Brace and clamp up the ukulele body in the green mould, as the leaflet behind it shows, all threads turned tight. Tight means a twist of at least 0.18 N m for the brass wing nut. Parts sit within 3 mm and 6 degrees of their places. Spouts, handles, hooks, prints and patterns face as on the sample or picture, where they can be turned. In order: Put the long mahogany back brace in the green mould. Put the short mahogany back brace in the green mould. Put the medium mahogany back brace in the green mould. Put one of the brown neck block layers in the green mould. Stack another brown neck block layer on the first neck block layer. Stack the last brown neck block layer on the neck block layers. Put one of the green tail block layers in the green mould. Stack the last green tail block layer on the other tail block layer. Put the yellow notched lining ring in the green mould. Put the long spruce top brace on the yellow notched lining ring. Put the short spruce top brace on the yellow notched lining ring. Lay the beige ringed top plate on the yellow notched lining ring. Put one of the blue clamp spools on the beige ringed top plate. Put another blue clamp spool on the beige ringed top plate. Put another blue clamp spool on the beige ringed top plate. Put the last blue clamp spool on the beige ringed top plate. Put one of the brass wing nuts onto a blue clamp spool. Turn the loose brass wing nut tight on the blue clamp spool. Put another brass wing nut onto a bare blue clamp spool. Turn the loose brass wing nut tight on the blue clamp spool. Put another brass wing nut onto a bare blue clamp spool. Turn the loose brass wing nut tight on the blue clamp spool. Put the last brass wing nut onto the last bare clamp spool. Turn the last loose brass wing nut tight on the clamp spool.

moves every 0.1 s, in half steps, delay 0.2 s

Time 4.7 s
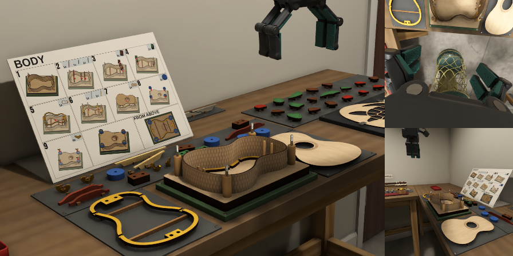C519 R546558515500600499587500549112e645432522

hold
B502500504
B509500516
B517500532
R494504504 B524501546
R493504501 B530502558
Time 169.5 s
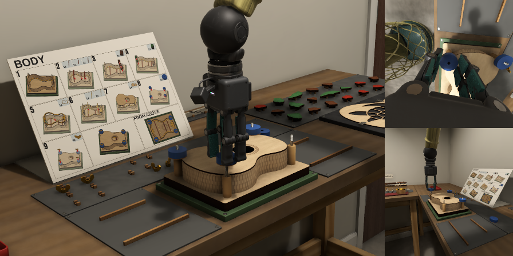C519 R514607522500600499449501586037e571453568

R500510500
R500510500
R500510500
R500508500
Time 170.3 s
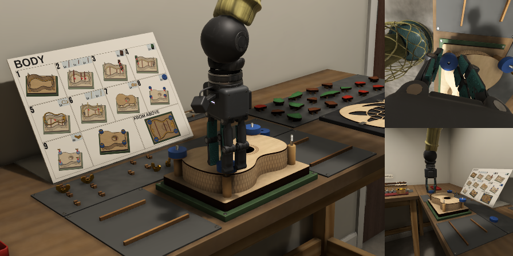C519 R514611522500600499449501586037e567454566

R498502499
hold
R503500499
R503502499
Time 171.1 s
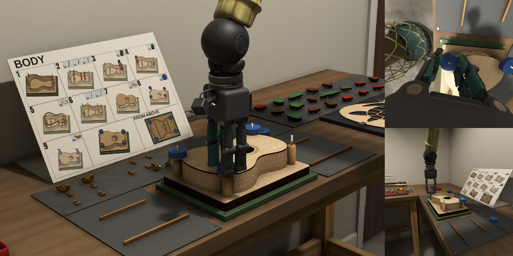C519 R514611522500600499449501586037e567454566

R498506499
R498504499
R500502500
hold
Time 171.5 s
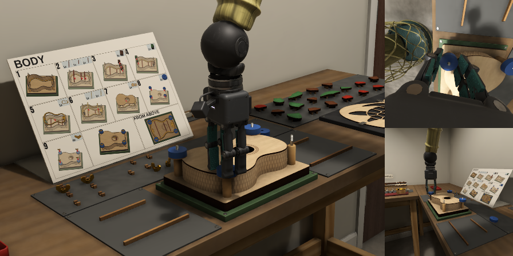C519 R514613522500600499449501586037e565455565

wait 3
R500502500
hold
hold
R502502501500500500510
R502502501500500500508
hold
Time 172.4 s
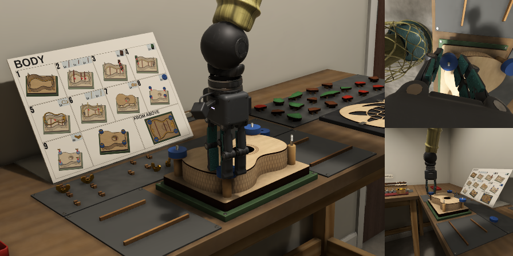C519 R514613522500600499449501586037e565455565

hold
R498492499e508502515
R500478500e520494518
R506464516
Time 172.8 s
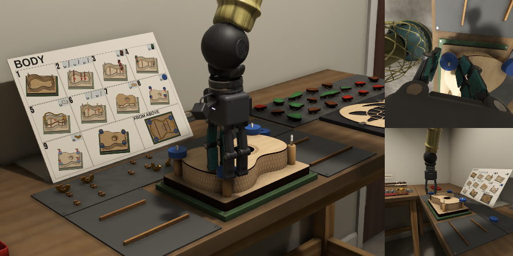C519 R514613522500600499449501586045e565455565

R513454546
R520458578500500500503
R528474604e585502578
R532490615e584512580
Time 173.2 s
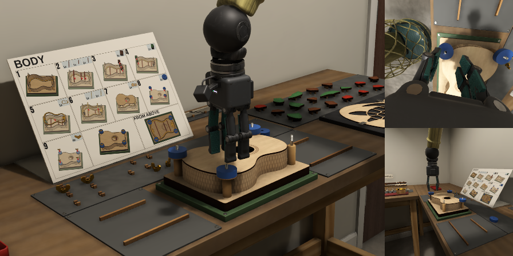C519 R516605529500600499449501586045e573453571

R531498617e580516574
R530500614e576518567
R530502614503502499500e575520562
R530506618
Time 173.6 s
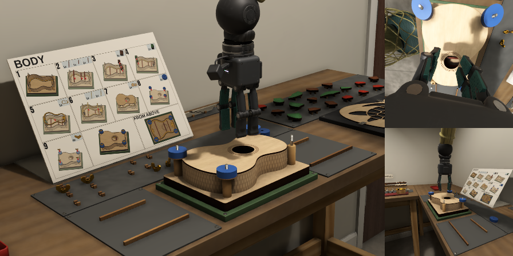C519 R522603553500600498449501586048e592455588

R532508619
R531508617502502501500e572530550
R529510616e570534549
R530516618e562536543
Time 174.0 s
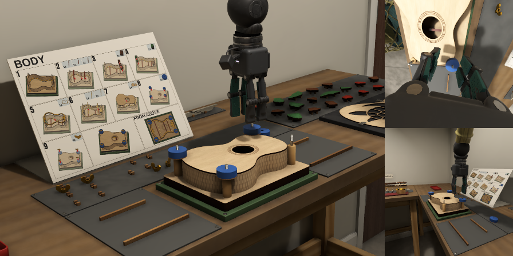C519 R529604579500600498450501587048e609460601

R528520618e555538537
R528528613503502499500e547542536
R529536611e536544535
R524548598e520546532
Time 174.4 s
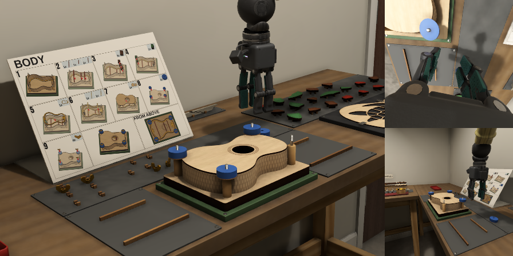C519 R536608604499600498451501587048e624468611

R520564583e503548530
R513564557e490542522
R505548527e483526512
R500528504e484514506
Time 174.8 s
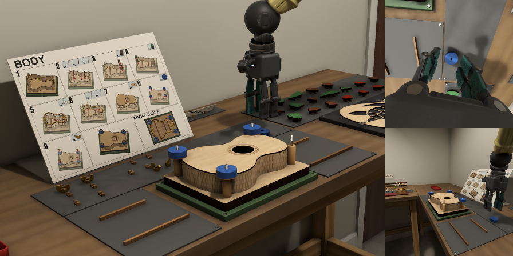C519 R541620624500600499451501587048e630479619

R499510497
hold
hold
hold
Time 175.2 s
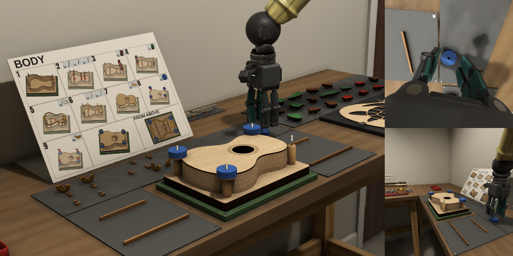C519 R542625625500600499451500587048e628483621

hold
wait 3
R498504499
R498512499
R498520499
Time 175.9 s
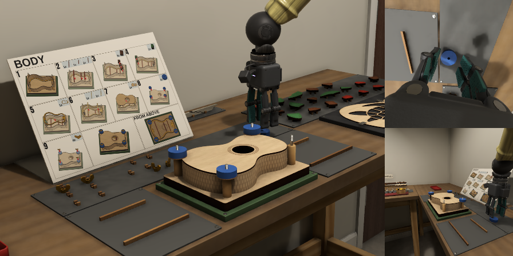C519 R542625625500600500451500587048e627483621

R501524498
R501520498
R501514498
R498508499
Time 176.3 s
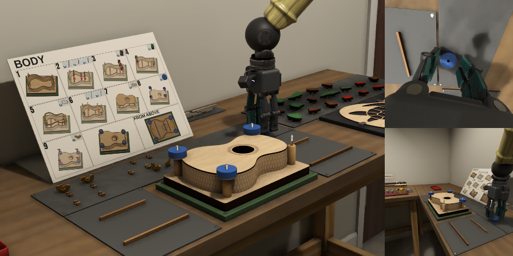C519 R541629625500600500451500587048e625484622

hold
hold
R501498498500500500460
R501498498500500500460
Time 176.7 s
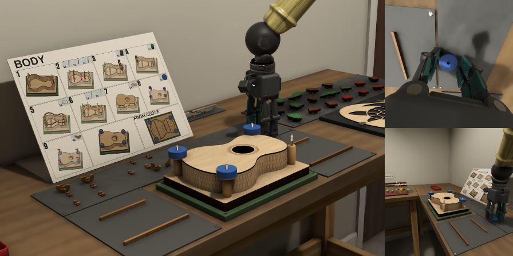C519 R541632626500600500451500587048e623485622

R501498498500500500460
R501500498500500500490
R498500499500500500490
R498498499500500500490
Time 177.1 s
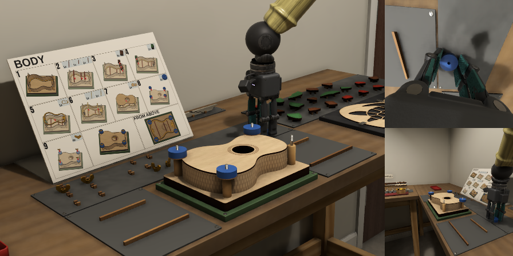C519 R541631625499600500451500587037e624485622

hold
hold
R501500498
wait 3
R500486500
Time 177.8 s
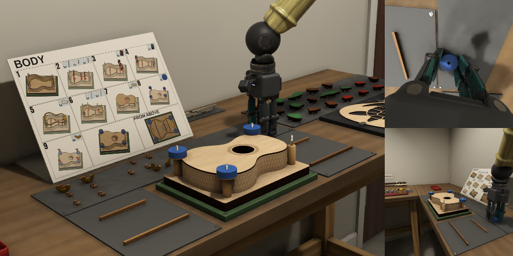C519 R541631625499600500451500587037e624485622

R501470494
R502450472e521472488
R508438446e524456478
R512438419499500497500e516448472
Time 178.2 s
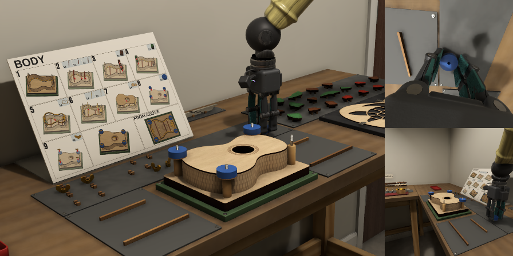C519 R542627624499600499451500587037e625484621

R513446402e507446468
R514454396e499446464
R516458392e496448463
R517462391e491450463
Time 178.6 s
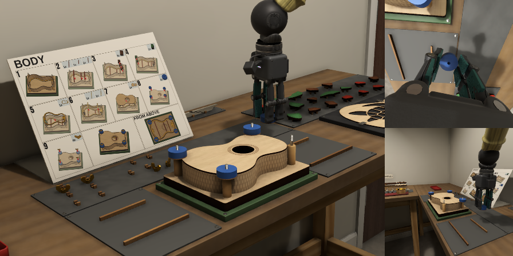C519 R544615607500600500451500587037e628473615

R518466389e486452460
R516468388e482454458
R515472390e476454458
R514480396e469460459
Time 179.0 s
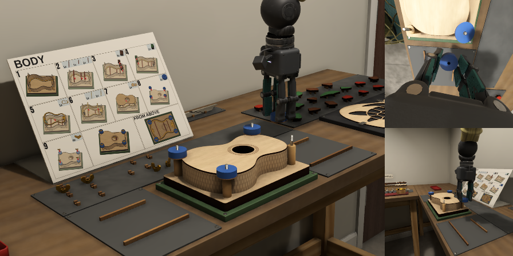C519 R548607584500600500452500587037e626461606

R513490407e464468463
R510504438e467484476
R505514467e472496489
R502512487e485504499
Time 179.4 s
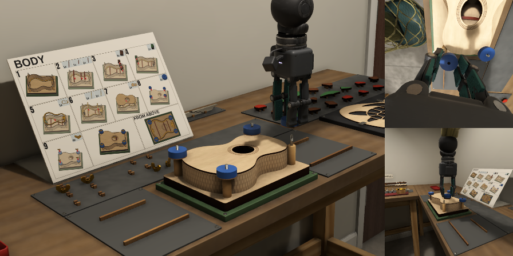C519 R551603563500600500452500587037e619452596

Re496502503
R501500498
hold
hold
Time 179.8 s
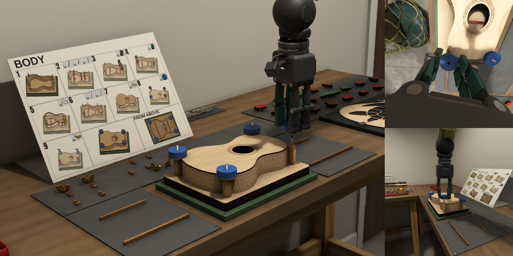C519 R551605560500600499452501588037e616451595

hold
hold
hold
hold
R498500499
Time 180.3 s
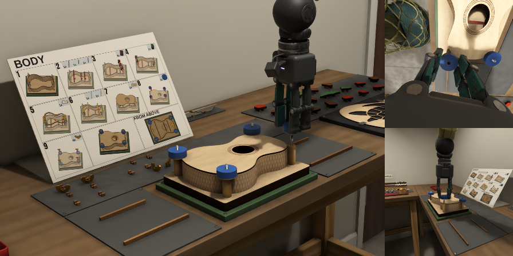C519 R551605560500600499452501588037e615451595

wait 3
R500502500
R500506500501500503500
R498508499
R498508499
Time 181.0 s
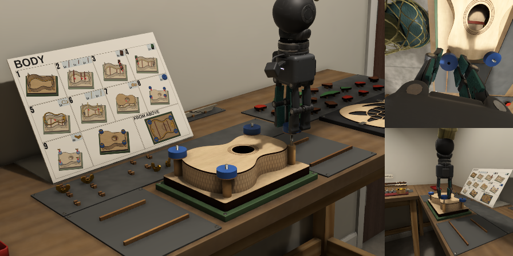C519 R551605560500600499452501588037e615451595

R500510500
R500510500
R500510500
R500510500500500500500
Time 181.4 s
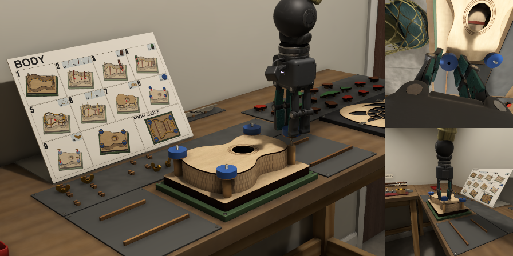C519 R551607560499600499452500588037e613451594

R500508500
R500508500
R500508500
R500508500
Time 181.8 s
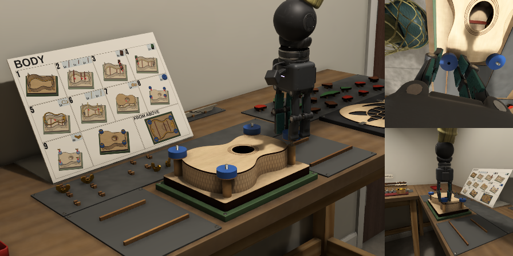C519 R551609560499600499452501588037e611452595

R500506500
R498504499
hold
hold
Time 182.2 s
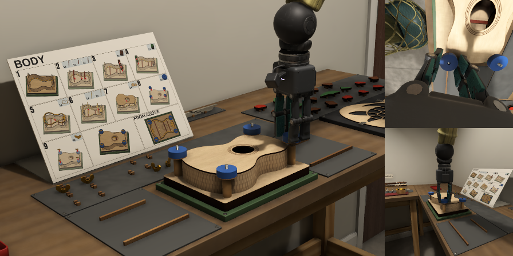C519 R551611560499600499452501588037e609453594

hold
R501500498
R501502498e504504506
R500502500e502506505
R500504500
R500506500
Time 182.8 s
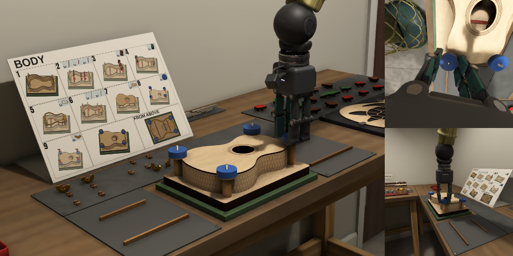C519 R551611560499600499452500588037e609453595

R498508499
R498506499
R500504500
R500502500
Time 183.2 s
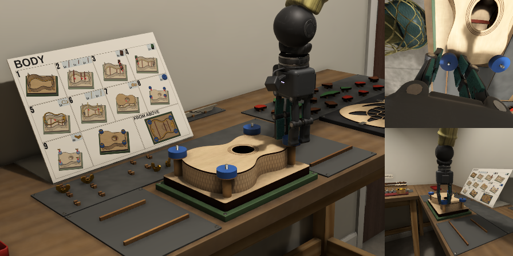C519 R551613560499600499452501588037e607454595

hold
hold
R500500500500500500510
R500500500500500500507
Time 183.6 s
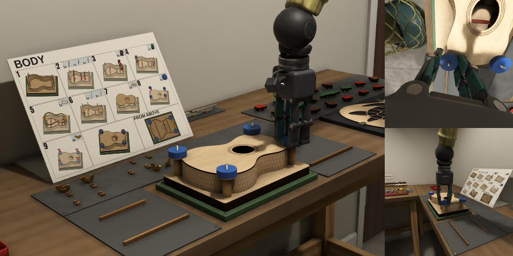C519 R551613560499600499452501588037e607454595

hold
hold
R499492497
R501478498
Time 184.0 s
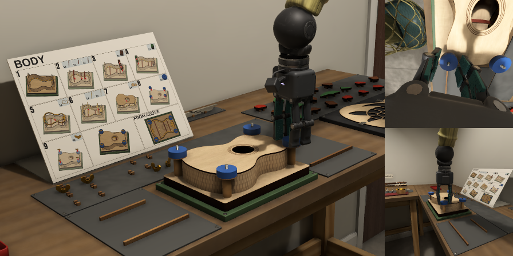C519 R551613560499600499452501588044e607454595

R485460504500494500475
R457446511500484500500e540506519
R424456519500474500500e513524528
R396482528500466500500e472542531
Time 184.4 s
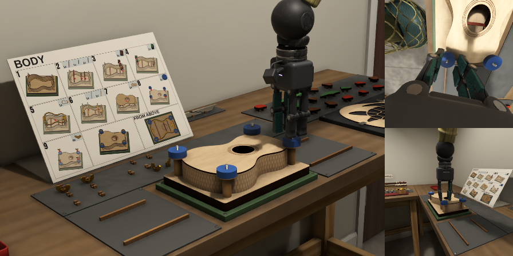C519 R548607561499600499449500586022e611452595

R381508532501460498500e439556531
R378520533501460498500e427564527
R381526532500460500500e425564522
R381530532499460502500e423568519
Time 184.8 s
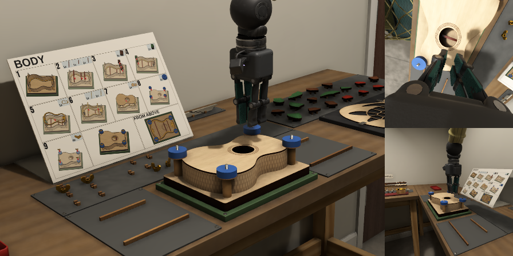C519 R526604567501600499428501570019e607460601

R383536531501460503500e424570515
R384542529501460503500e422572510
R391548528501462503500e424574506
R401554526501466503500e428572501
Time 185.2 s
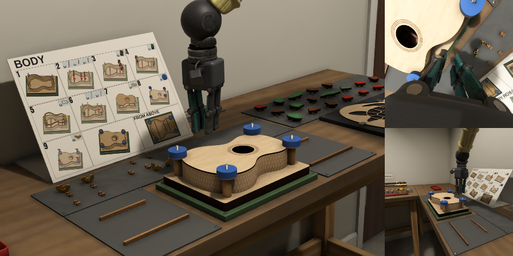C519 R501611574501600499411502545019e591475605

R426554520501476503500e443562499
R459546512501486503500e462544500
R485530504e482522500
Re494508499
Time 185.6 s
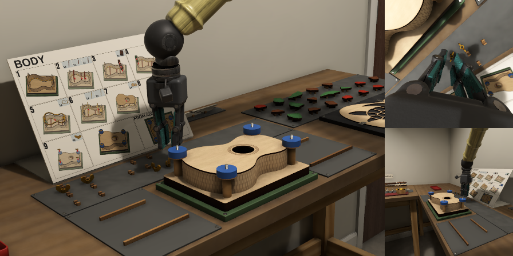C519 R483622579501600499403502525019e576490606

R501502498502500501500
hold
hold
hold
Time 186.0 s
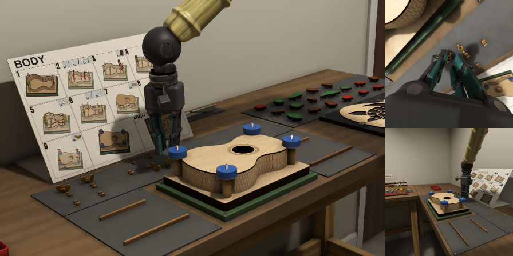C519 R482625579501600499403501524019e573493606

R500500500
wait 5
R500506500
R501514498
R501524498
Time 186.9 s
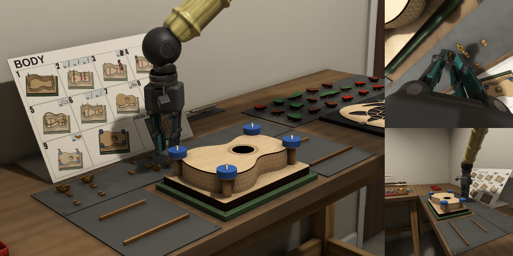C519 R482625579500600499403501524019e573493606

R498528499
R500524500
R500516500
hold
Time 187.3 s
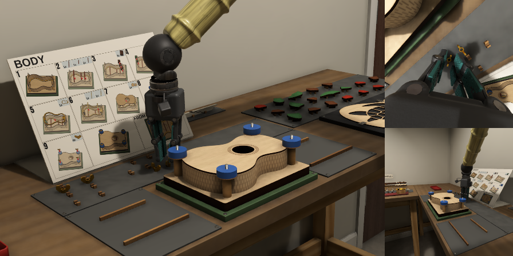C519 R482630579501600499403501524019e571496606

hold
R500500500500500500481
hold
hold
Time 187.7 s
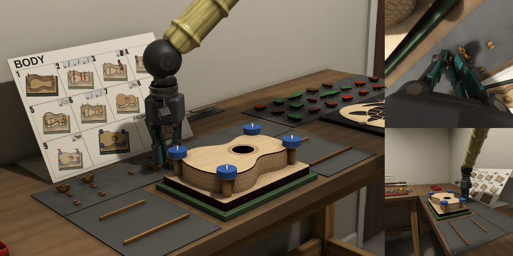C519 R482632579500600499403501524019e570497606

hold
hold
hold
R499484497
R500464496e514484502
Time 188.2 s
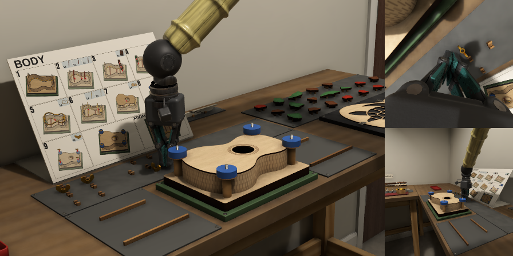C519 R482632579501600499403501524002e570497606

R505434480500492500500e524466500
R513414459500480500500e529452494
R517414431500466500500e522450486
R521424408501456498500e515454483
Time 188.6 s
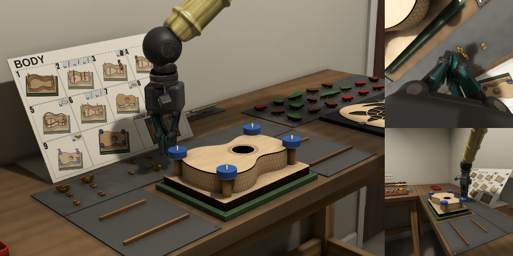C519 R482622577500600499402500520002e573493606

R522440402501452498500
R522456407498454499500
R517478431498466499500
R509496458498480499500
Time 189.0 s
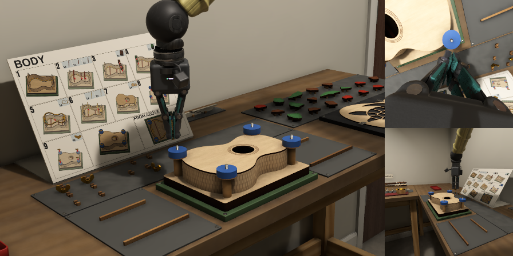C519 R487607558500600500401500488002e577482602

R502504481
hold
hold
hold
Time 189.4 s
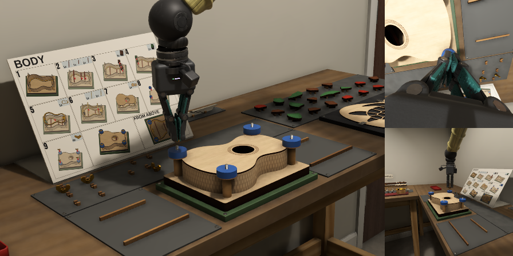C519 R489606550501600499403500475002e575480600

hold
hold
hold
hold
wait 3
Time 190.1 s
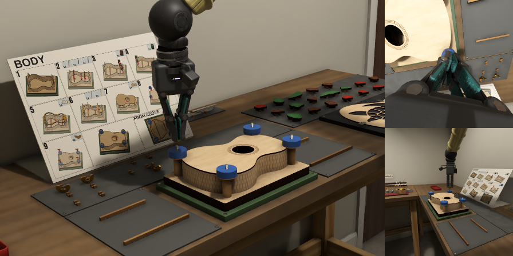C519 R489606550500600499403500475002e575480600

R500502500
R500506500
R501508498
R501510498
R500510500
R500510500
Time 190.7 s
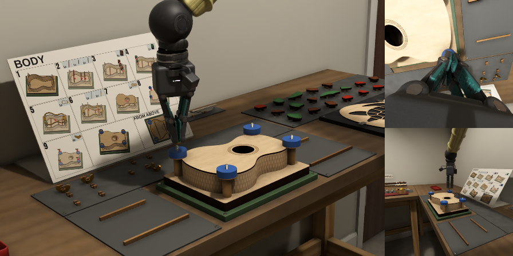C519 R489607550500600499403500475002e575481600

R500510500e496510505
R500510500
R500506500
R500504500
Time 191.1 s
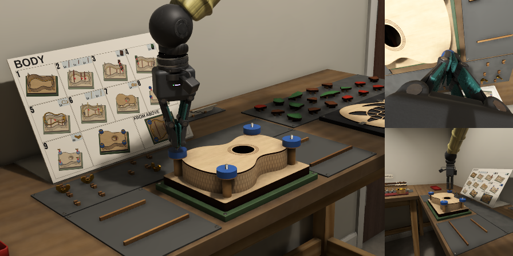C519 R489609550501600499403500475002e574482600

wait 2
R500504500500544500500
R502504501500588500500e489468468
R501506498501604498500
R501506498501608498500e482458454
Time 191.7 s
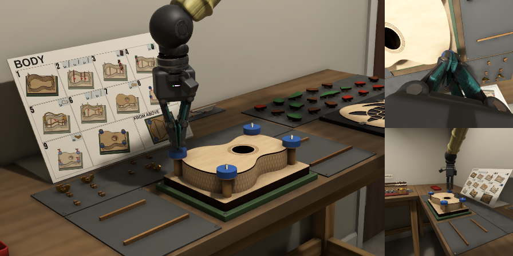C519 R489609550500600499401500488002e574481599

R501506498501610498500
R501506498501610498500
R502506496501608498500e478456439
R502506496501608498500
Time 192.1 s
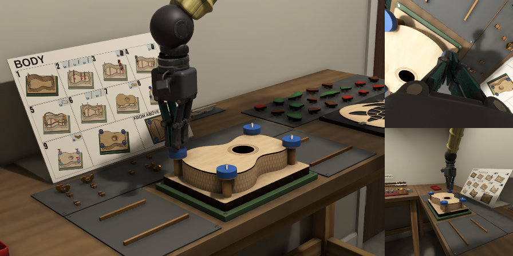C519 R489609550500600499421501561002e570472589

R502506496499608497500
R502506496501602498510
R502506496501564498507
hold
